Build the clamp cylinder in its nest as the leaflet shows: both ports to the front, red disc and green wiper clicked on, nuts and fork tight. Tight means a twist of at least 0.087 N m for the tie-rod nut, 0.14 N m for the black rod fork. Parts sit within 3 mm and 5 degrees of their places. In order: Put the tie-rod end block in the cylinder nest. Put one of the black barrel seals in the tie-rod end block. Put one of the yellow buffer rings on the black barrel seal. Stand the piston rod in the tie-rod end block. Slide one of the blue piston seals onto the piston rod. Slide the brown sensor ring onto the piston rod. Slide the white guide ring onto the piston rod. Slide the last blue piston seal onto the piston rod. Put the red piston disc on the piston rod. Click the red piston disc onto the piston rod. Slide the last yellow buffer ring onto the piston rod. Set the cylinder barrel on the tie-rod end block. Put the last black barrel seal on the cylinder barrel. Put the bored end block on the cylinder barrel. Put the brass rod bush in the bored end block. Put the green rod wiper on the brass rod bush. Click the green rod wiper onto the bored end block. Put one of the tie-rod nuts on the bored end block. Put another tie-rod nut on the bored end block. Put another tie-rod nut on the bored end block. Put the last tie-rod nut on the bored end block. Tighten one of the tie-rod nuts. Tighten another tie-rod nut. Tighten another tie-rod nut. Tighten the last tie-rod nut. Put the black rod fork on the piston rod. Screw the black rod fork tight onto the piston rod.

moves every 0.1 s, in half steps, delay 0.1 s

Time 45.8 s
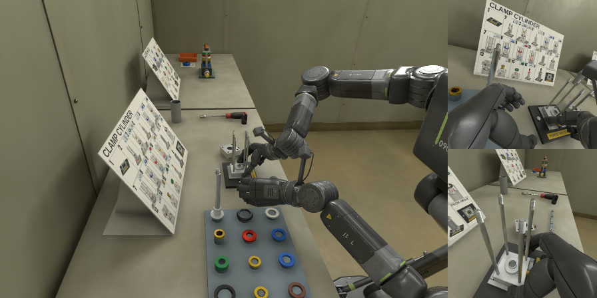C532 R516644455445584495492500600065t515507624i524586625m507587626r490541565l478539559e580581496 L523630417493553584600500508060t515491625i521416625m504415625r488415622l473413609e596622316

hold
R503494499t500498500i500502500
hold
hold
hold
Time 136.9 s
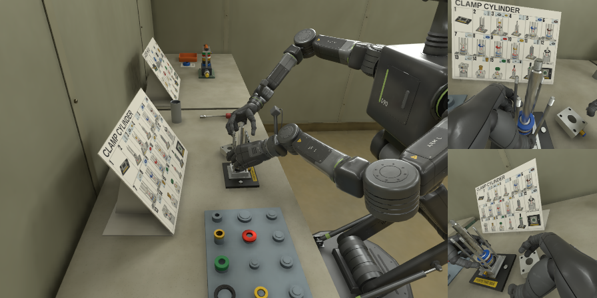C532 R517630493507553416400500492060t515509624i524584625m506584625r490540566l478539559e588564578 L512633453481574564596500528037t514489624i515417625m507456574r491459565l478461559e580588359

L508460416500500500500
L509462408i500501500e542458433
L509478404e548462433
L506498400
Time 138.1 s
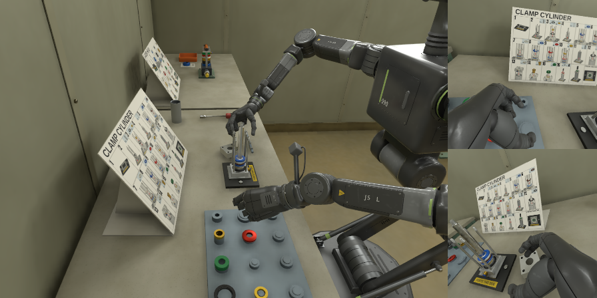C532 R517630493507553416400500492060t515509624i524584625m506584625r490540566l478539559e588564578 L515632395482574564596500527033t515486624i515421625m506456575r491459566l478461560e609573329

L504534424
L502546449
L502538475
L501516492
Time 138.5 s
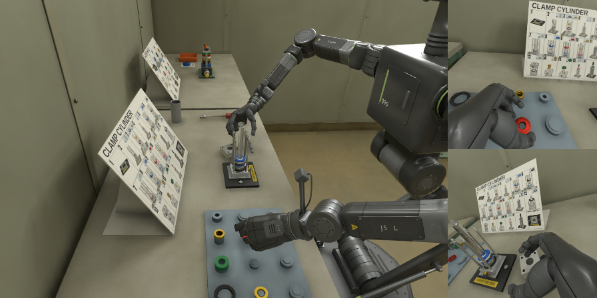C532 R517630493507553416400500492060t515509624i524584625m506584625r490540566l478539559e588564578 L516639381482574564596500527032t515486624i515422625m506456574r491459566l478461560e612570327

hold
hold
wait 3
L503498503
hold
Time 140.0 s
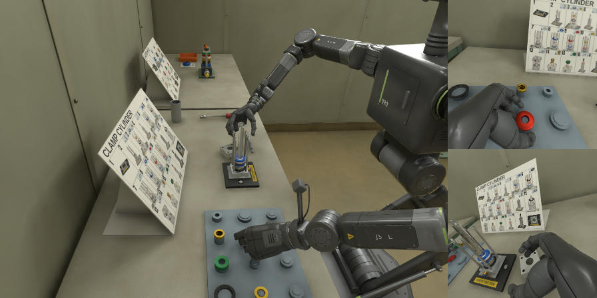C532 R517630493507553416400500492060t515509624i524584625m506584625r490540566l478539559e588564578 L516646381482574564596500528032t515486624i515422625m506456574r491459566l478461560e611574327

hold
L503498499t500497500i500503500
Lt500492500i500508500
Lt500488500i500511500
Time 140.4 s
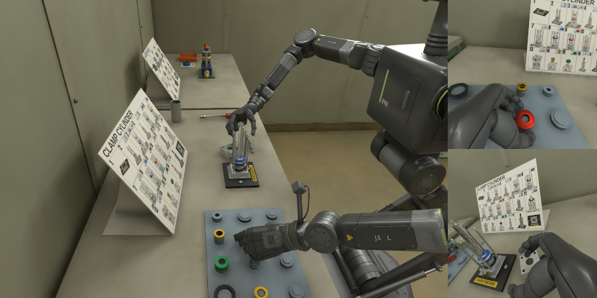C532 R517630493507553416400500492060t515509624i524584625m506584625r490540566l478539559e588564578 L516646381482574564596500528030t515484624i515423625m506456574r491459566l478461560e611575327

L502498501t500496500i500504500l501500499
Lt500501500l501500500
Lt501496499i501507499r500500499l500500499
Lt501488497i502513497m500500497r499500497l500500497
Lt501483496i502518495
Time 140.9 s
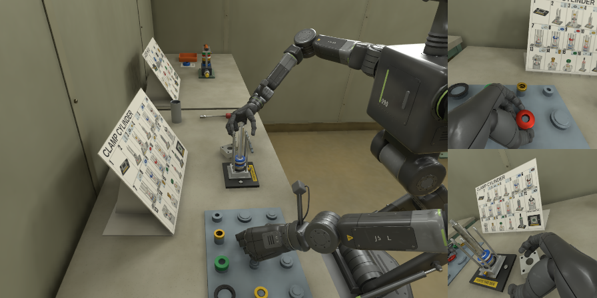C532 R517630493507553416400500492060t515509624i524584625m506584625r490540566l478539559e588564578 L516646381482574564596500528022t515479624i515429625m506456574r491459566l479461560e611575328

L502496501m500500497r500500497
L502490501t501483496m500500497r500500497l501499498
L502480501i502516496m500500497l501499498
L502468501m500500497r500500497l501499498e499474497
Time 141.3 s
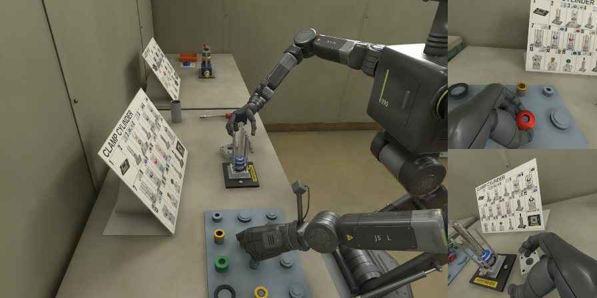C532 R517630493507553416400500492060t515509624i524584625m506584625r490540566l478539559e588564578 L516646381482574564596500528020t515478624i515431625m507456570r490459562l479460556e611575327

L502460501m500500497r500500497l500500498e502468496
L502470501e501478498
Lm500500497r500499497l500500498e500494500
hold
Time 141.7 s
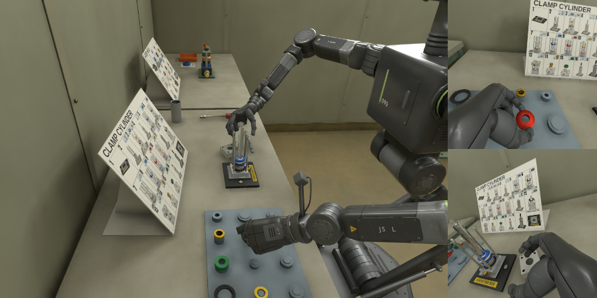C532 R517630493507553416400500492060t515509624i524584625m506584625r490540566l478539559e588564578 L516640381481574564596500528019t515478624i515431625m507456566r490460559l479460554e612570327

hold
Lm500499498r500499499l500499499
L500482520
L500454552
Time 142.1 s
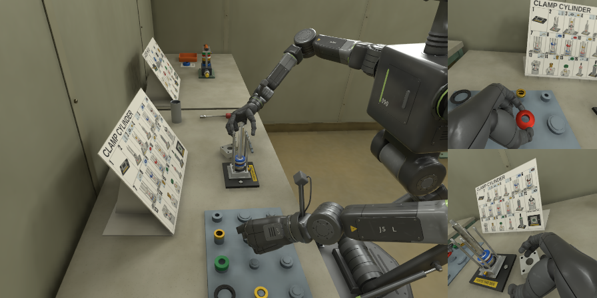C532 R517630493507553416400500492060t515509624i524584625m506584625r490540566l478539559e588564578 L516640381482575564596499528020t515478624i515431625m507456564r490458557l478459552e612570327

L499430578r499499499l500499499
L500422587
L498422591
L497422588e462482518
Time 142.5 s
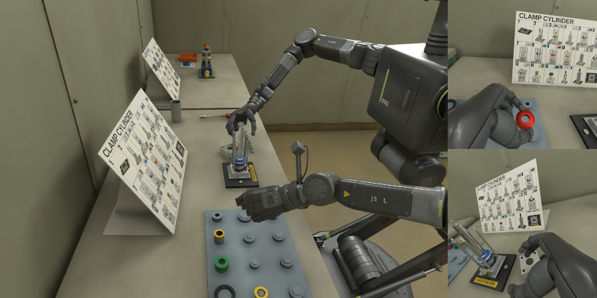C532 R517630493507553416400500492060t515509624i524584625m506584625r490540566l478539559e588564578 L515627396482575564596500528020t515478624i515431625m507455563r490457556l478458551e611571328

L497422588
L499422589
L500424587500502500500
L500424587
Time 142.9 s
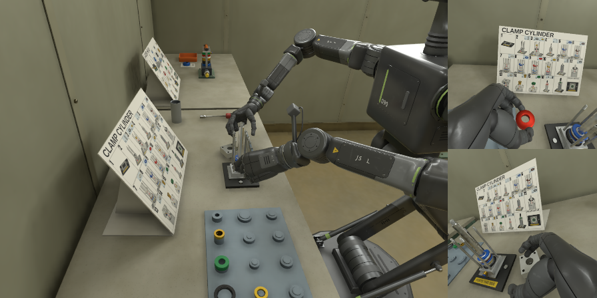C532 R517630493507553416400500492060t515509624i524584625m506584625r490540566l478539559e588564578 L514611414482575564596500528020t515478624i515431625m507455563r490457556l478458551e602568332

L499428589e444468544
L497430592e440464553
L497442599e440468559
L496458605e434482572
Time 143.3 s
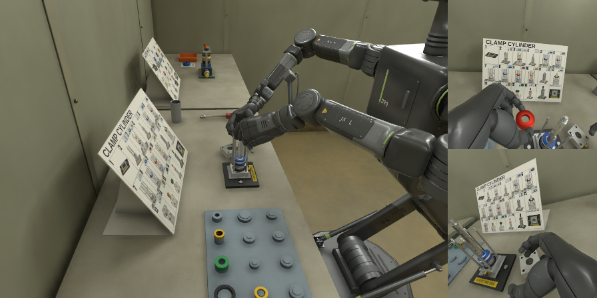C532 R517630493507553416400500492060t515509624i524584625m506584625r490540566l478539559e588564578 L513597433482575564596499527020t515478624i515431625m507455563r490457556l478458551e591562341

L497484599e442492571
L497514584
L499522554
L501516524
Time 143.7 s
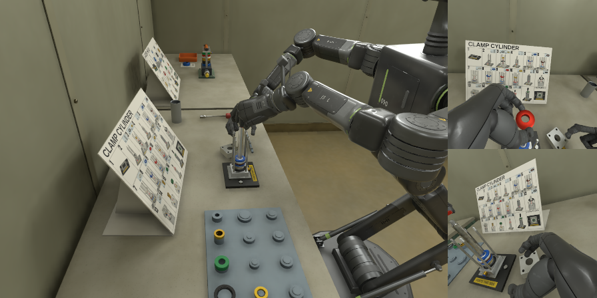C532 R517630493507553416400500492060t515509624i524584625m506584625r490540566l478539559e588564578 L512596452483575564596499527020t515478624i515431625m507455563r490457556l478458551e579560354

hold
hold
hold
hold
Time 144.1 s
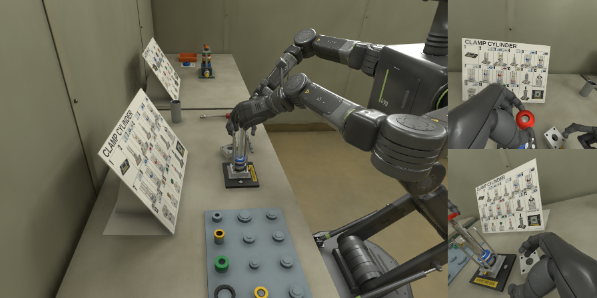C532 R517630493507553416400500492060t515509624i524584625m506584625r490540566l478539559e588564578 L512597453482575564596499527020t515478624i515431625m507455563r490457556l478458551e577562357

hold
L502498496
L502498494
hold
hold
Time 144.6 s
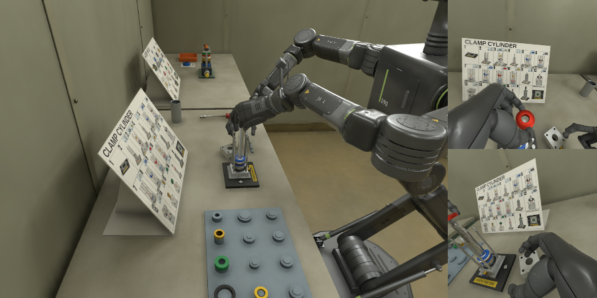C532 R517630493507553416400500492060t515509624i524584625m506584625r490540566l478539559e588564578 L512597453482575564596499527020t515478624i515431625m507455563r490457556l478458551e577562357

hold
L503512497
L505528498
L505542498
L503550499501498503500e499528502
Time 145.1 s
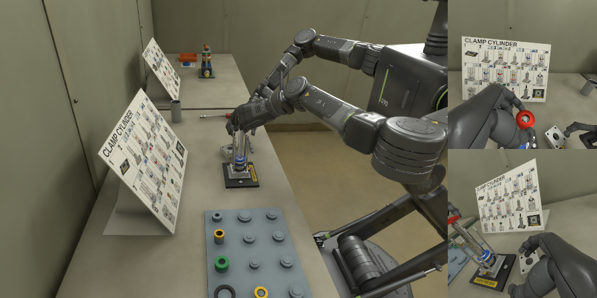C532 R517630493507553416400500492060t515509624i524584625m506584625r490540566l478539559e588564578 L512600453482575564596499527020t515478624i515431625m507455563r490457556l478458551e577563357

L503568499
L503584499
L503596499
L501592498500500500500e503554508
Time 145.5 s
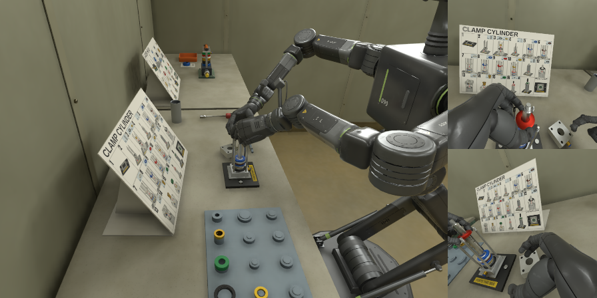C532 R517630493507553416400500492060t515509624i524584625m506584625r490540566l478539559e588564578 L512614453481574564596500528020t515477624i515430625m507455563r490457556l478458551e577572357

L503576497
L503550497t501488498i501513497
L503524499t500496499i500504499
Lt500501500i500499500
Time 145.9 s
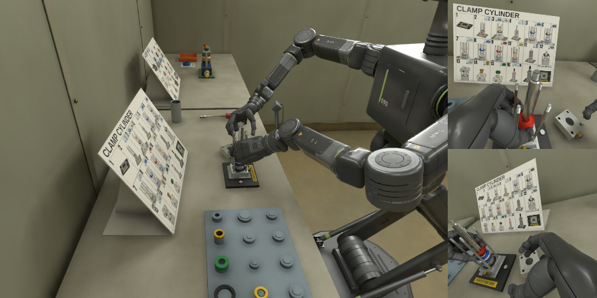C532 R517630493507553416400500492060t515509624i524584625m506584625r490540566l478539559e588564578 L512630453481575564596500528020t515478624i515430625m507455563r490457556l478458551e578581358

Lt500501500
Lt500502500i500498500
L502498496t500502500i500498500
Lt500506500i500494500m500500502r500501501l500501501
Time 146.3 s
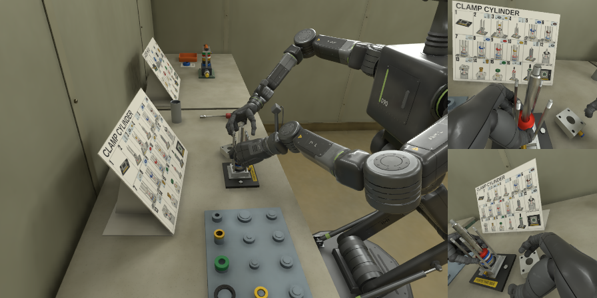C532 R517630493507553416400500492060t515509624i524584625m506584625r490540566l478539559e588564578 L512631453481574564596500528023t515480624i515428625m507455563r490457556l478458551e578582359

Lt500509500i500491500m500501506r501503503l501502504
Lt500507500i500492500r500502506l500501503
Lm500500506r500501504l501502505
Lm500500506r500500503l500500503
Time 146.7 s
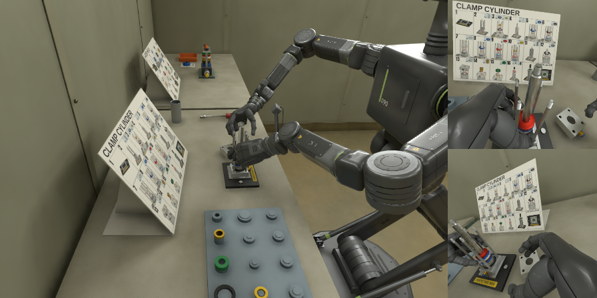C532 R517630493507553416400500492060t515509624i524584625m506584625r490540566l478539559e588564578 L512631453481574564596500528034t515487624i515420625m507456568r490460559l478459554e578582358

Lr500500502l500500503
Lr500500502l500500502
Lr500500502
Lr500500502
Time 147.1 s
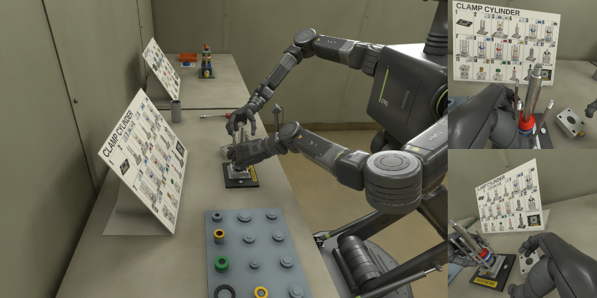C532 R517630493507553416400500492060t515509624i524584625m506584625r490540566l478539559e588564578 L512631453481574564596500528036t515488624i515418625m507456574r490460564l478460558e578582358

Lr500500502l501500501
L503498499r500500502
hold
R498482484t500501500i500499500 L503494499501502498500r500500501l500501501
R492456457t500510500i500495500m500496500r500500499l501501499 L501486498502506496500
R486434435t500502500i500498500m500498500r499500500l501500500 L501480498502508494500
R486426426t500505500i500495500m500495500 L501478498502508494500
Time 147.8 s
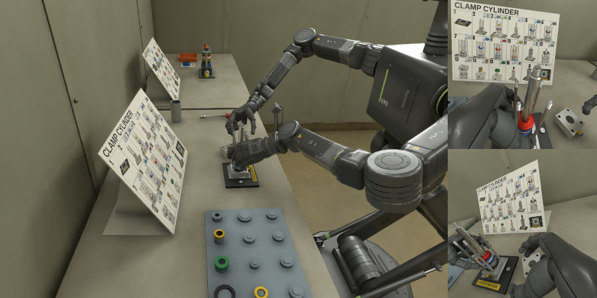C532 R516627490507553415400500492057t515511624i524583625m506583625r490540566l479539559e587563577 L512630453483574565596499526036t515488624i515418625m507456574r490460566l479461559e578581358

R485426428t500504500i500495500m500495500r500500501l500500501 L503484499501506494500
R487426429t500504500
R486430431t500504500i500495500m500495500 L502496501
R489438430t500504500i500495500m500495500
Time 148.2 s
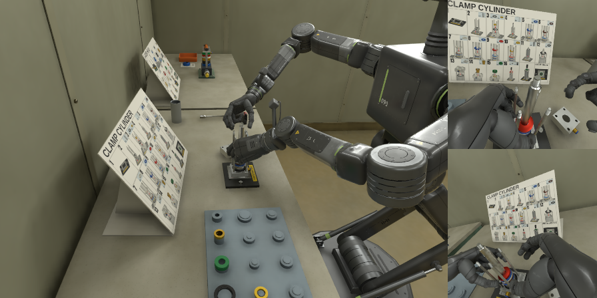C532 R513612475507553416400500492045t515517625i524577625m506577625r490540566l479539560e581557572 L512627453489574566597495522036t515488624i515418625m507456574r490460566l478461560e578577358

R492454433m500495500
R498482443t500505499m500498499r500500499l500500499
R503502451t501515497i499492498m500493498r500500497l500500498
R504508454t500503500i500498500m500499500r500500499l500500499 L503498499
